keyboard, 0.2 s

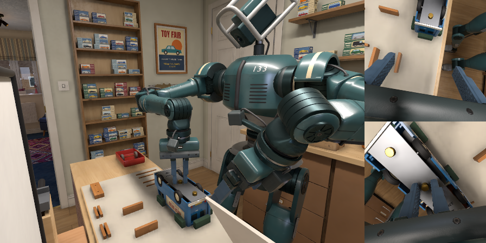R -13 293 561, 0 100 0, -100 0 -7, 20. L 107 226 379, -31 82 48, 84 0 54, 100. Base. Camera 390, 0 21 98, 100 2 0

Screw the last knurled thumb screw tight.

R> q24
